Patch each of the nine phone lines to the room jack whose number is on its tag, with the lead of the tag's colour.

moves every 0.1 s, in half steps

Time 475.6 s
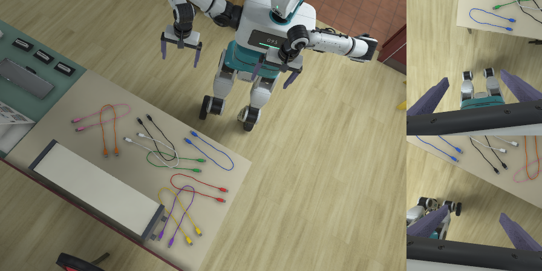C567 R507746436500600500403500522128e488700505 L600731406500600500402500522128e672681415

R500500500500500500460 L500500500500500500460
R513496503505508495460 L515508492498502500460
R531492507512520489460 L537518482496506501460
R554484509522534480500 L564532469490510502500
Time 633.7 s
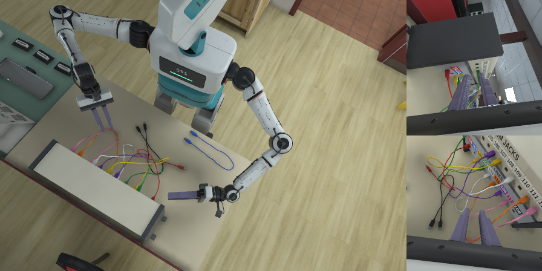C567 R436781365522585453410500457024e386729463 L500784296400500494500400500024e617755348

R616534460497466497500e503492404 L500424500
R616536460497464497500e509498399 L500442500498500500500
R616536460495464497500 L502446500490492501500
R616536460495464497500 L506436499479484499500
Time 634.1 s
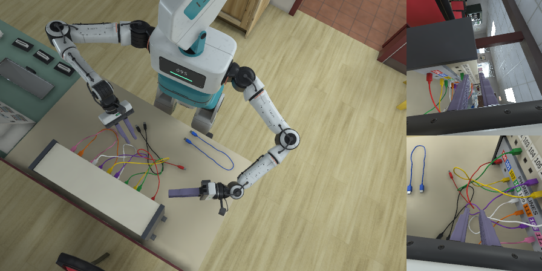C567 R461790356536584459425500434024e388728441 L500769296400500492499400503024e621748350

R614534463495464497500 L507412502467476498500
R614534461497464497500e542518397 L511390501458468496500
R614536461497466497500e554516395 L513380501453464495500
R614536461497468497500 L513376501451464496500
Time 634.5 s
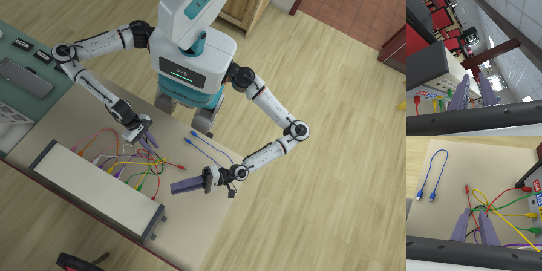C567 R486797348547583469445501417024e398732417 L502747296405497470493405532024e630743357

R612536461497470497500 L513374503452464498500
R608540460497474497500 L517374502453462495500
R596550465498478499500 L524372498452462491500
R578560472498482499500 L535372493453462487500
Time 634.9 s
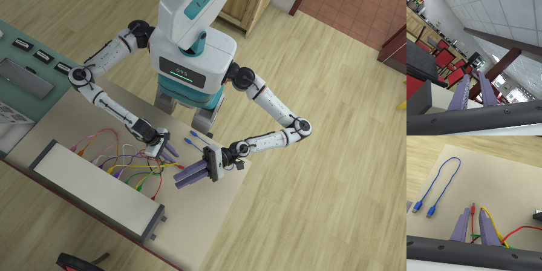C567 R509807340553582479462500407025e414740399 L506719297416487448475423559024e632743359

R553560489499488496500e546540470 L555388482459462477500
R543558508e527532485 L579406470466460465500
R541542516e518530491 L605432457476462454500
R544526518 L619460449485464448500
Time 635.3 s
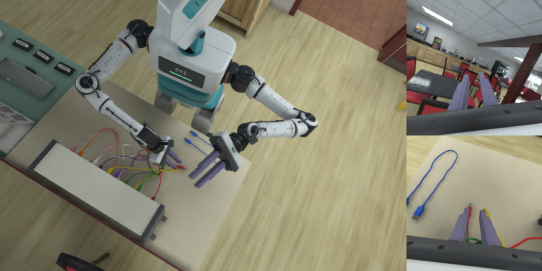C567 R511816336553582477463498407026e418744396 L521699291431491429441450564024e634733362

R537512515505490495500 L623486450493470440500
R535512518 L618514460502476434500
L601560485512490435500
L578600507520504439500
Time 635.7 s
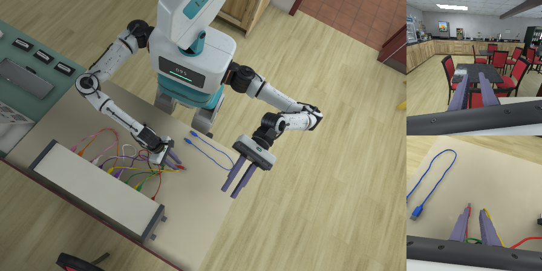C567 R511816336552582477463497407026e418744396 L545702284446521419416485552024e638730367

L550620526524516448500
L526628539527524460500
L516632546528526466500
L514630548529524468500
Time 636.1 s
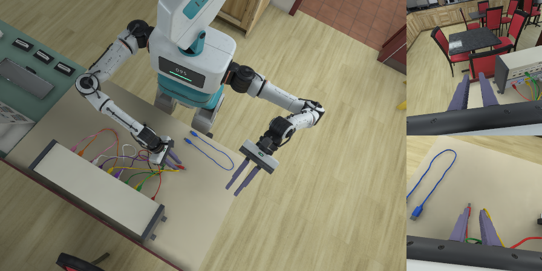C567 R511816336552582477463497407026e418744396 L552729292446553434423501564024e642732373

L515628550531524469500
L515628550531526469500
L516624547528524470500
L515614544526522471500
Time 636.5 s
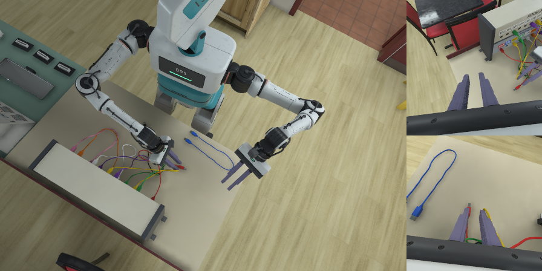C567 R511816336552582477463497407026e418744396 L554756303451576458437502577024e643733374

L513590536521518476500
L510564524516514483500
L507534513
hold
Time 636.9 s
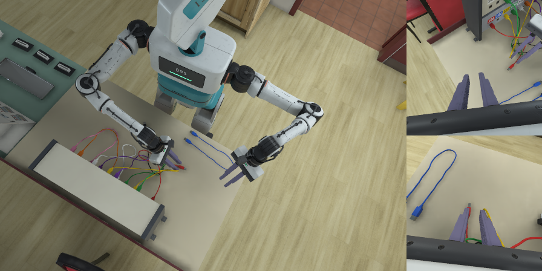C567 R511816336552582477463497407026e418744396 L556770309458586472445500584024e641734372

hold
hold
R533510516505490495500
hold
L506502499
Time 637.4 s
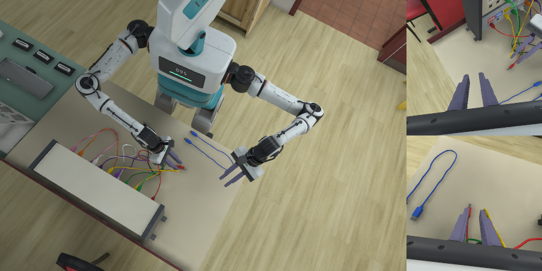C567 R511816337553582477463497407026e418745396 L556770309458586472445500584024e641734372

L507502496
hold
hold
hold
